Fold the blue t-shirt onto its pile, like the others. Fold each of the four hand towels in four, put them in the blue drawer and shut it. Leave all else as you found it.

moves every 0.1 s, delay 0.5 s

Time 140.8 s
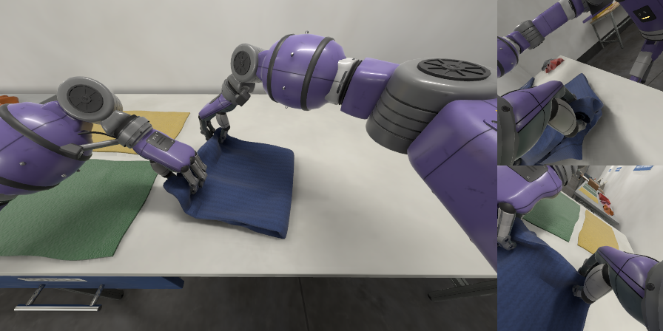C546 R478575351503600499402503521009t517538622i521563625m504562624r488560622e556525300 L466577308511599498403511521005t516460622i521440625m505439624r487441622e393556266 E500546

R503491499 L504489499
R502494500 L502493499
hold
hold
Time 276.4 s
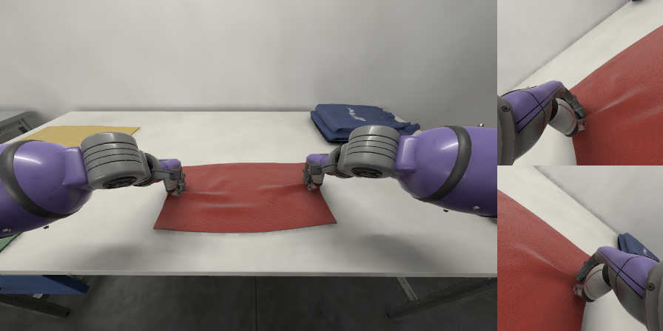C540 R545588332500600502494498600003t516540623i521557625m504558624r488555622e612536267 L452588327500600502506502400003t515460622i521442625m504441624r488444622e388544264 E500540

R500500500 L500500500
R500496500 L500496500
R500492500 L500492500
R500488500m501496499 L500489501
R500488500i499492498 L500488500
R500488501 L500487500
R500488501 L500488500
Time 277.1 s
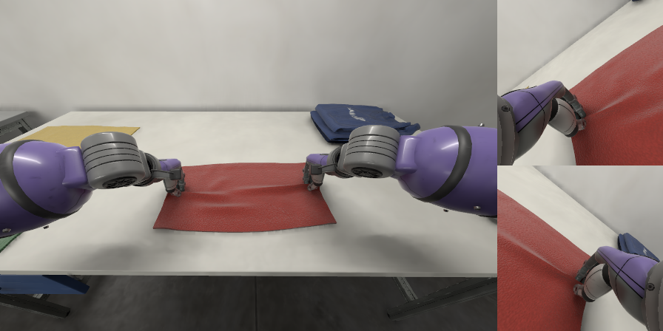C540 R545588332500600502494498600003t516540623i521557624m504558625r488554622e612536267 L452588327500600502506502400002t515459622i521443625m504441624r488445622e388544263 E500540

R499487500t501512495i500491497m500495498r500499500 L500488501
R499487500 L500487501
R500484503 L500484502e501490503
R501481505499500500500 L500481504
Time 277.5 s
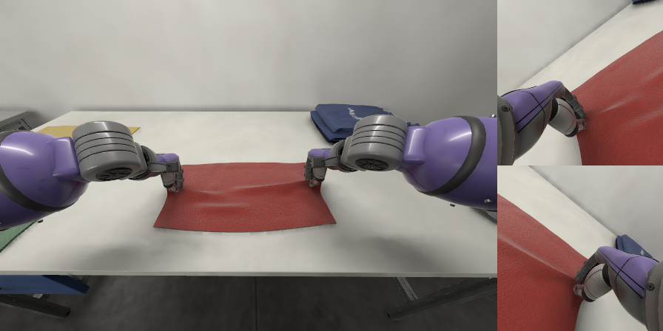C540 R545583332499600502495498600002t516540623i521557625m504558625r488554622e612534267 L452583327500600502506502400002t515459622i521443625m504441624r488445622e388543264 E500540

R500479506 L500479506
R500479506 L500479506
R500478506e496488504 L500479506
R500479506t501513496e497488503 L500479506
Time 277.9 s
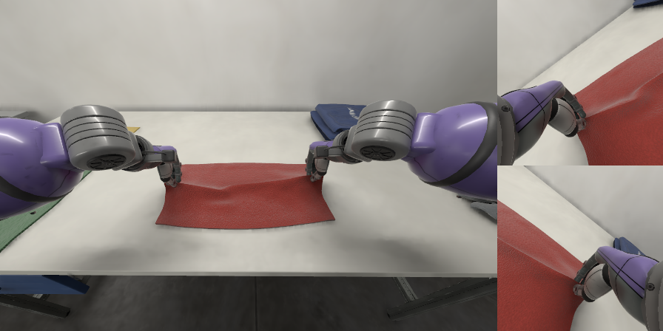C540 R545577333500600502495498600002t516539623i521556625m504557625r488553622e612532268 L452577327500600502506502400002t515459622i521443624m504441624r488445622e388540265 E500540

R500479505 L500478506
R500478506 L500479506
R500479506t501513495r500499500 L500479506
R500479506i499490496m500495498 L500479506
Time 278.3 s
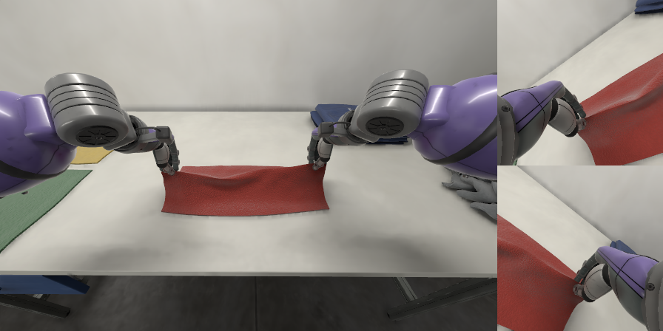C540 R545568335499600501494499600002t516540623i521556625m504557625r488553622e610528269 L452568330500600502506502400002t515459622i521443624m504441624r488445622e389537267 E500540

R500479506 L500478506
R500480505 L500480505
R500486503 L500487503
hold
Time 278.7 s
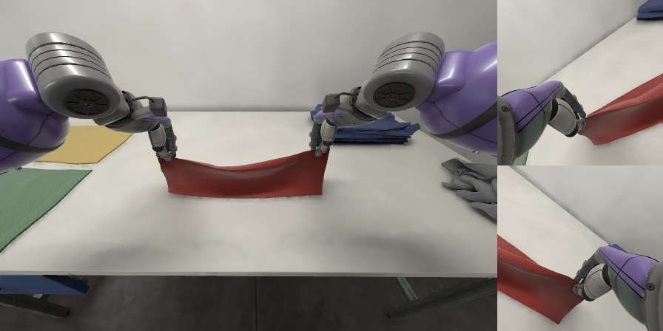C540 R545560337499600501494499600002t516540623i522557625m504558625r488553622e609525270 L452560332500600502506502400002t515459622i521443624m504441624r488445622e391534269 E500540

hold
L500500500
hold
hold
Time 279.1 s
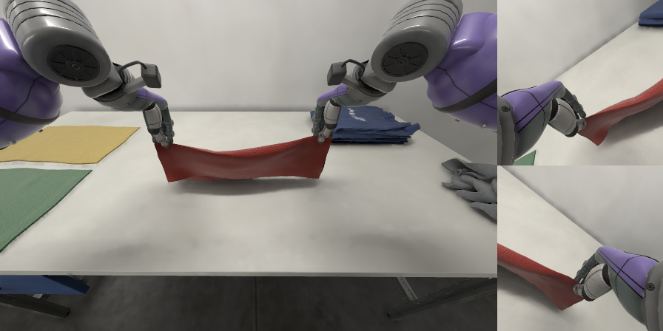C540 R545551340499600501494499600002t516540623i521557625m504558625r488552622e607521272 L452551334500600502506502400002t515459622i521443624m504441624r488445622e393530272 E500540

hold
R501500511502501500500 L499500513501501500500
R501500521503501500500e494498506 L499500525503502500500e507497507
R501500525503501500500 L499500531503502500500
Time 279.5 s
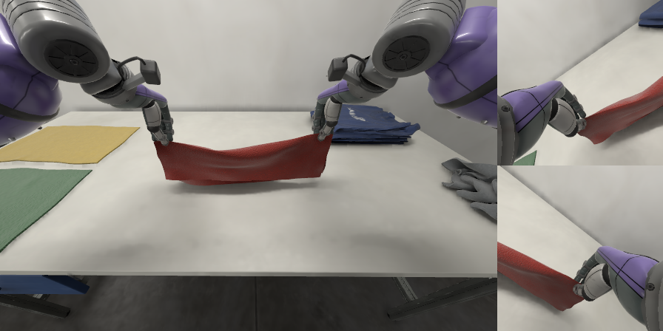C540 R545551340500600501494499600002t516540623i521557625m504558625r488552622e607521272 L452551334500600502506502400002t515459622i521443624m504441624r488445622e393530272 E500540

R501499525504502500500 L498499530504501500500
R502500524504502500500 L498500529504501500500
R501500524504501500500 L498499529504501500500
R501500525504501500500 L499499531504502500500
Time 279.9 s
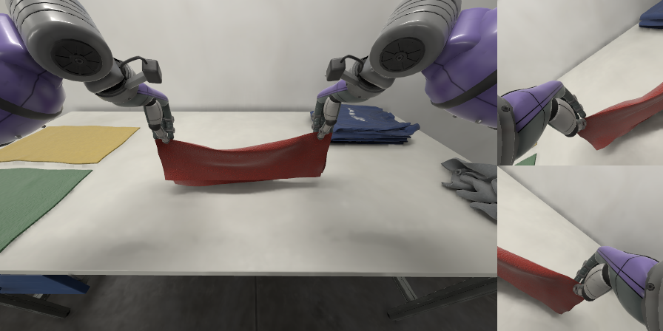C540 R545551344500600503495496600002t516540623i521557625m504558625r488552622e606521274 L452551340500600503504503400002t515459622i521443624m504441624r488445622e394530274 E500540

R501500525503502500500 L499500530504502501500
R502499524503502500500 L498500529504501500500
R501500522504501500500 L499501528504501500500
R501507512504501500500e499502501 L499507515504501500500
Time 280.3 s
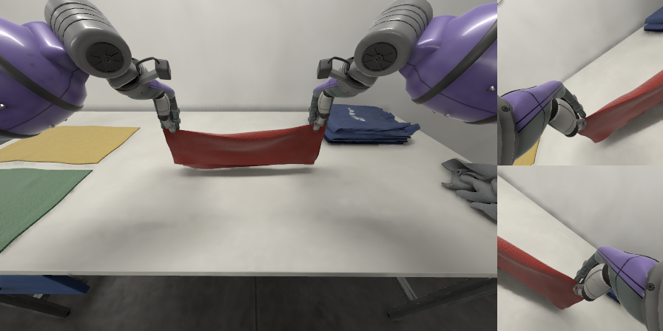C540 R546551355500600508498492600002t516540623i521557625m504558625r488552622e602522277 L451551353500600508503508400002t515459622i521443625m504441624r488445622e398531278 E500540

R501516500504501500500 L500515501504500500500e494506495
R500519494504500500500 L500519493504500500500
R500519493504500500500 L500519493503500500500
R500520494503500500500 L500520494503500500500
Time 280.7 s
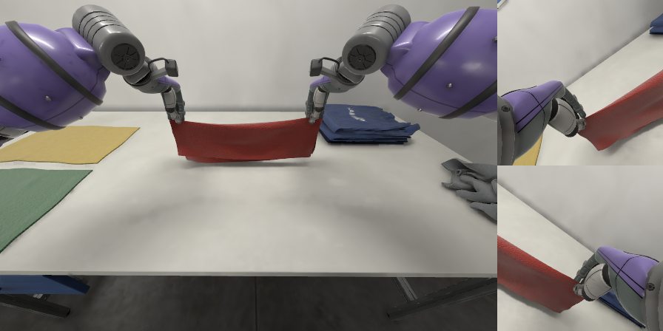C540 R546551365500599513500487599002t516540623i521557625m504558625r488552622e598523281 L451551365500599513500513401002t515459622i521443625m504441624r488445622e403532282 E500540

R500520493503500501500 L500519493503500500500
R500517488504500500500 L499517488504500500500
R500514483505500500500 L499515483505500500500
R500513480506500500500 L500513480506500500500m500503499
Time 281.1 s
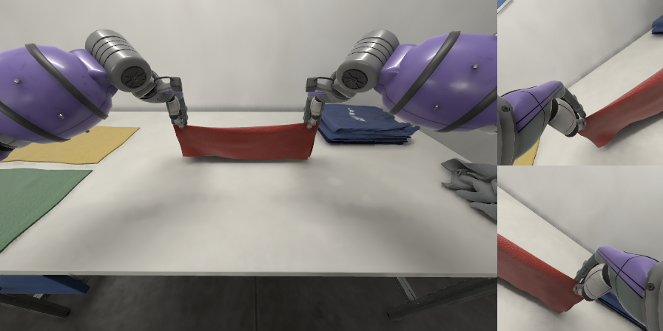C540 R546558365500598518500482598002t516541623i521557625m504558625r488552622e600526279 L451558365500598518500518402002t515459622i521443625m504441624r488445622e400535279 E500540

R500513480506500500500 L500513480506500500500
R500514480505500500500 L500514480505500500500
R500514480505500500500 L500514480505500500500
R500514480506500500500e511505487 L500514480506500500500
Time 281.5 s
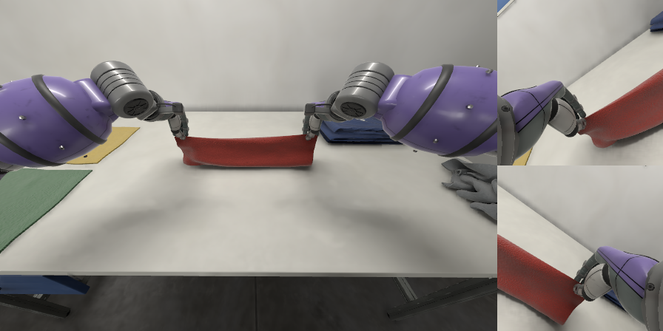C540 R546566360500597524500476597002t516541623i521557625m504558625r488552622e605531276 L451566360500597524500524403002t515459622i521443625m504441624r488445622e396540274 E500540

R500514481506500500500e509506488 L500513481506500500500e489504484
R500512482505500500500 L500513481505500500500
R500510484504500500500 L500510484505500500500
R500511484504500500500 L500511485504500500500
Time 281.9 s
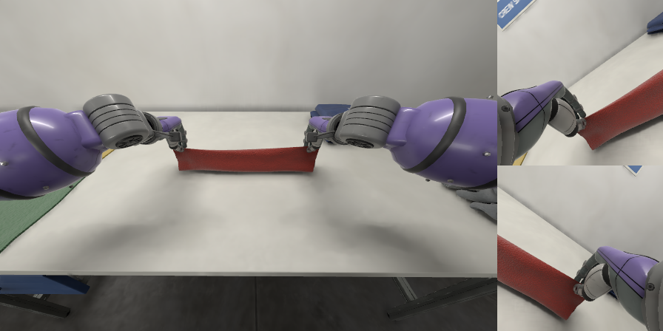C540 R546571352500595533500467595002t516541623i521557625m504558625r488552622e610535270 L451571352500595532500532405002t515459622i521443625m504441624r488445622e391544268 E500540

R501511485505500500500 L500511485504500500500
R500511485505500500500 L500511485504500500500
R500511485504500500500 L500511485505500500500m500504499
R500511485504500500500 L500511485505500500500
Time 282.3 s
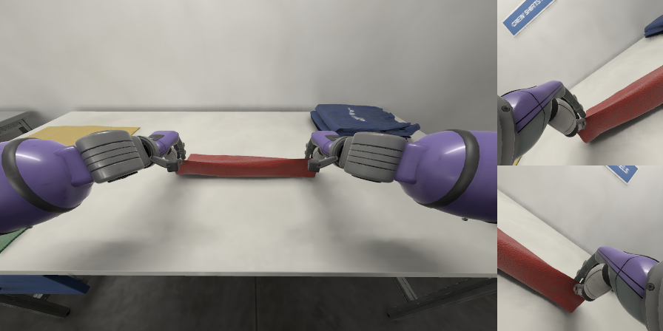C540 R546576344500592540500460592002t516541623i521557625m504558626r488552622e613538265 L451576344500591540500540409002t515459622i521443625m504441624r488445622e387546261 E500540

R500511485505500500500 L500511485504500500500
R500509487504500500500 L500508487503500500500r500501500
R500507489502500500500 L500506489503500500500
R500506490502500500500 L500506490
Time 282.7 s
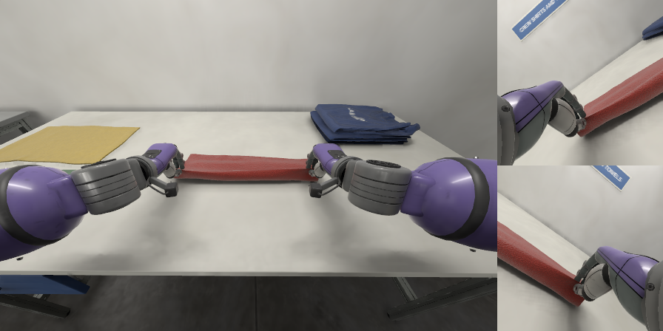C540 R546581338500589546500454589002t516541623i521557625m504558626r488552622e615542262 L451580338500589546500546411002t515459622i521443625m504441625r488445622e384548256 E500540

R500505490502500500500 L500506490502500500500
R500505490502500500500 L500505490502500500500
R500505491502500500500e502501497 L500505491502500500500
R500503494 L500503495
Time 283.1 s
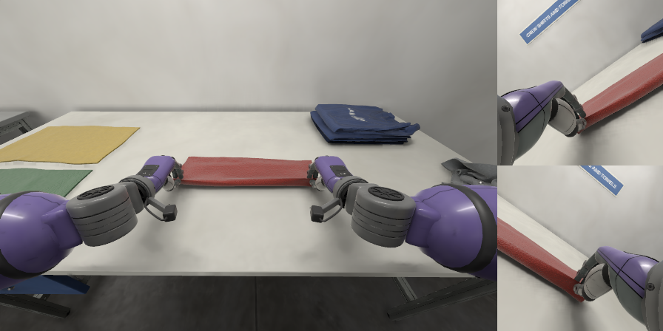C540 R546584332500586551500449586002t516541623i521557625m504558626r488552622e616545258 L451584333500586551500551414002t515459622i521443625m504441625r488446622e383550252 E500540

R500501498501500500500
hold
L500500500
Rt501510496i499491497
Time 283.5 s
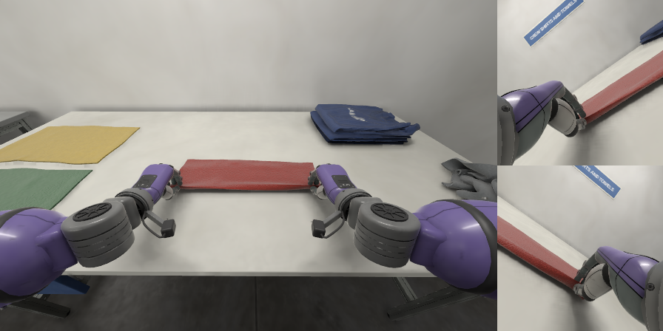C540 R546586328500584554500446584002t516541623i521557625m504558626r488552622e617546257 L451586329500584554500554416002t515459622i521443625m504441625r488446622e382551250 E500540

R500500499t501508497i499492497m500495498 L500500499
Rt500506498i499493498m500496498 L500500498t501491497
R501500498t500503499i499495498m500497499r500502500 L500500497t501494499i500506498m500503499r500498500
R500499497t500497500i500500499m500500499r500506500 L500499497t500503501i500499500m500499500r500494500
R500499497t500492502i500504500m500504500r500507499 L500499498t500509502i500496500m500498500r500492500
R500500498i500503500m500503500r500507500 L500499498t500510502m500497500
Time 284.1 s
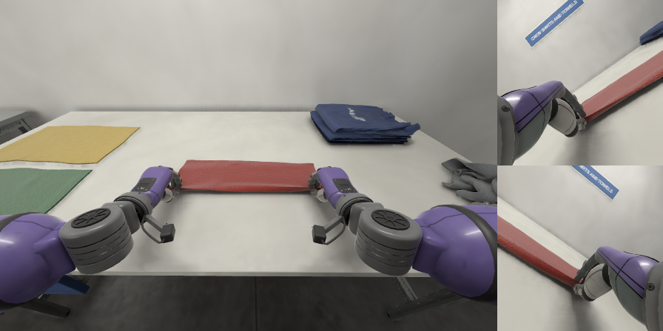C540 R546586328500584555500445584002t516541623i521557625m504558626r488552622e617546256 L451586328500584554500554416002t515459622i521443625m504441625r488446622e382551249 E500540

R500500498t500491501i500507500m500506500r500508500 L500500498t500511502i500493501m500495501r500494500
R500500498t500497500i500502500m500502500r500504500 L500500497t500505501i500496501m500497500r500497500
R500500498t500494500i500506500m500505500r500507500 Lt500505500i500495500m500495500r500495500
R500500497t500498500i500502500m500502500r500503500 L500500498t500501500i500498500m500498500r500498500
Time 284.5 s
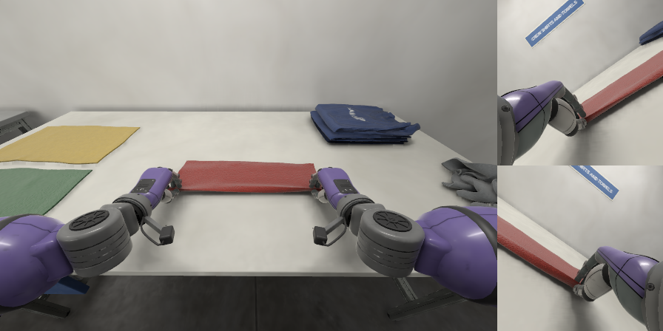C540 R546586327500584555500445584004t515539623i521558625m504558625r488555622e617546256 L451586327500584554500554416003t515460623i521442625m504440625r488443622e382551249 E500540

R500499497t500494500i500506500m500506500r500506500 L500500498t500505500i500495500m500495500r500495500
R501498498499500500500t500498500i500502500m500502500r500502500 L500498498t500502500i500498500m500498500r500498500
R502492500496499500500t500494500i500506500m500506500r500505500 L501492499496503501500t500506500i500495500m500495500r500494500
R504485502492497499500t500498500i500502500m500502500r500502500 L502485501492507501500t500502500i500498500m500499500r500498500
